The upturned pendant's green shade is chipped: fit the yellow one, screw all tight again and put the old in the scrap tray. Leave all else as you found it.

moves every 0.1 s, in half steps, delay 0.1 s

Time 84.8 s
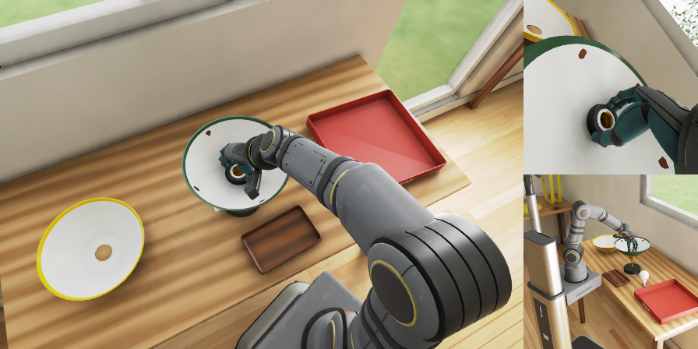C562 R488662337501600501415500552046t514510605i520569606m506569606e539573265

R501498502498368501500
R501498502498358501500
R501498502499354502500
R501498502500354500500
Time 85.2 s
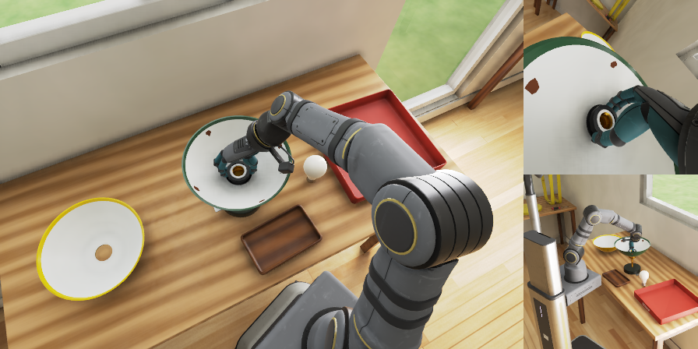C562 R488662337500600500403500476046t513509605i520568606m506568606e543581282

R501498502500354500500
R501498502500356500500
R501500502498366499500
R501500502499386498500
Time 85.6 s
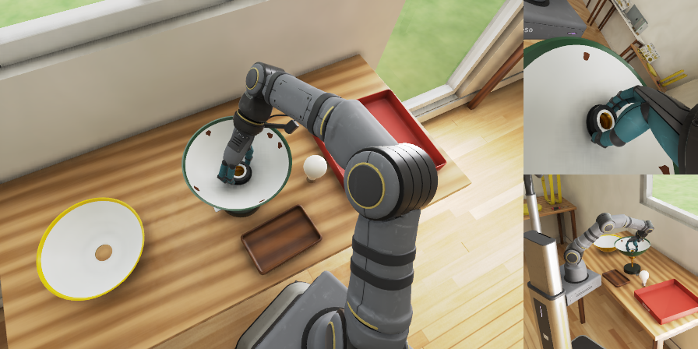C562 R489662337499600500452500412046t513509605i520568606m506569606e538593297

R501498502499416498500
R499498502501450498500
hold
hold
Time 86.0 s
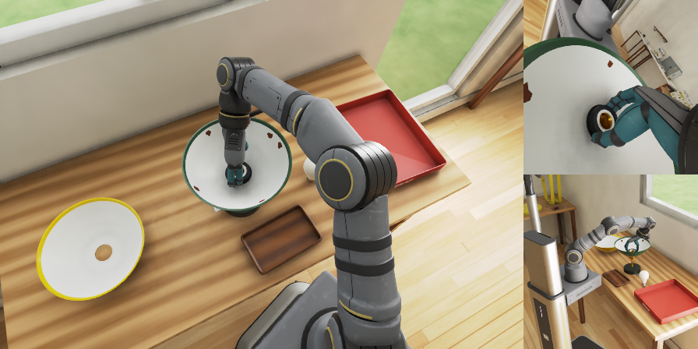C562 R489662337500600500488500401046t513509605i520568606m506569606e532599301

R499500502
hold
Rt500517498i499492499m500490498
R499500502500502500500t500507500i500497500m500496500
Rt500499500i500501500m500501500
R499500502500504500500t500499500i500501500
R499500502500508500500t500498500i500502500m500502500
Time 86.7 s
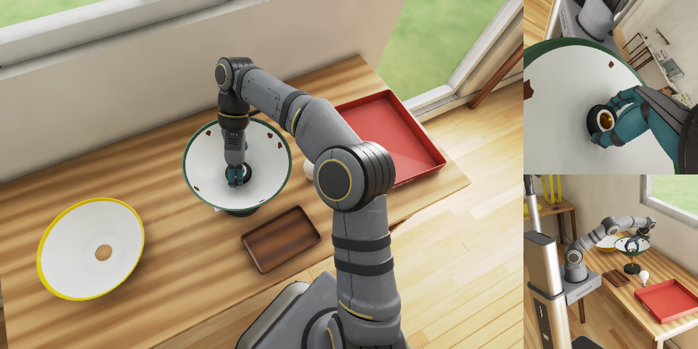C562 R489662337500600500488500401049t513508605i520569606m506570606e532599301

R500500500500520500500t500498500i500502500m500502500
R500500500500536500500t500495500i500505500m500505500
R502498501500572500500t500493500i499508500m500508500
R502498501500606500500
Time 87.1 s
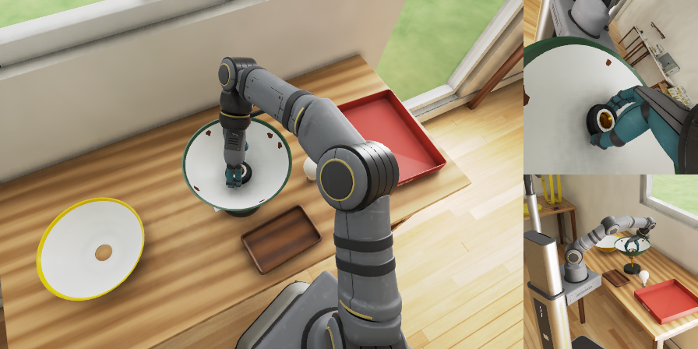C562 R488662337500600500469500405059t513504605i520575606m506575606e535596300

R502498501500632500500i500504500m500503500
R500498500500642500500
R500498500499644502500
R500498500499646502500
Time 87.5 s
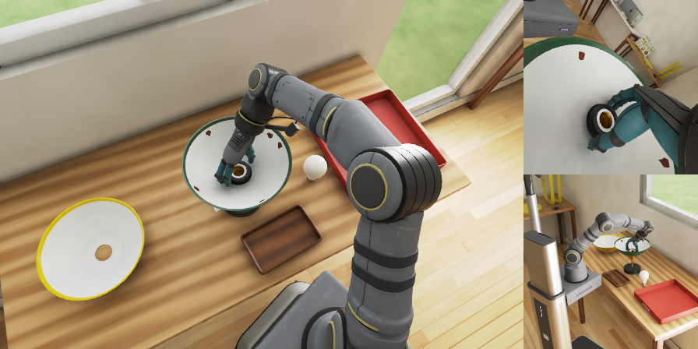C562 R488662337501600500417501445066t513500605i520578606m506578606e543584288

R502500501499646502500
R502500501500646500500
R504500501500638500500
R504502501501630498500
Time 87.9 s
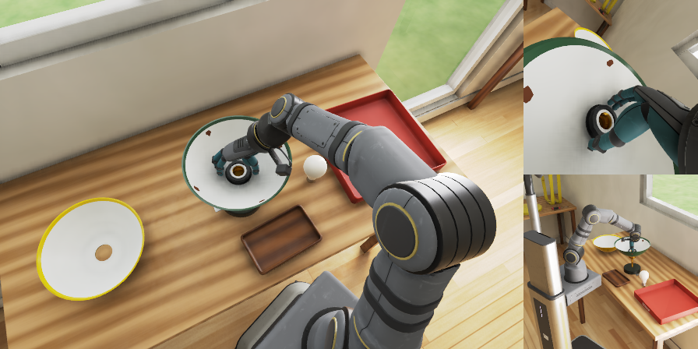C562 R488662337500600500403500526066t513500605i520578606m506578606e540574270

R504500501502612499500
R500498500502588501500
R498496501502568501500
R496498501502556501500
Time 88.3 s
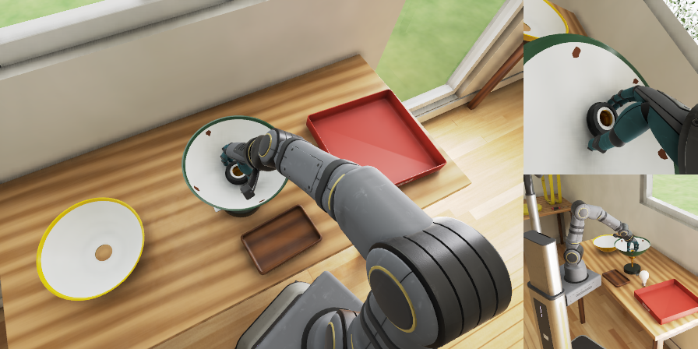C562 R489662337501600499437501577066t513500605i520578606m506578606e536571260

R498500501502554501500
R498498499502554501500
R499498502500562500500
R499498502500570500500
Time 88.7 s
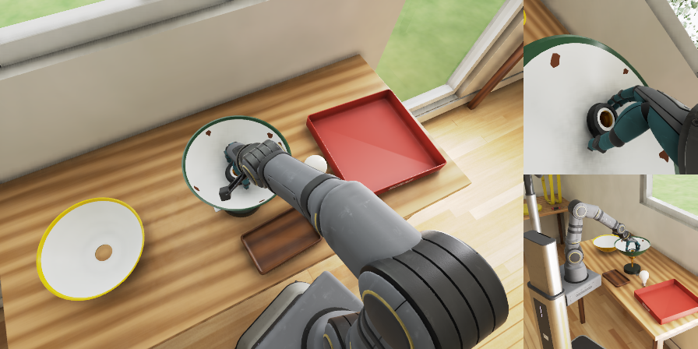C562 R489662337500600499464501593066t513500605i520578606m506578606e534571258

R499498504502576501500
R499496504504586501500
R501498504502606501500e454514531
R501498504502626501500
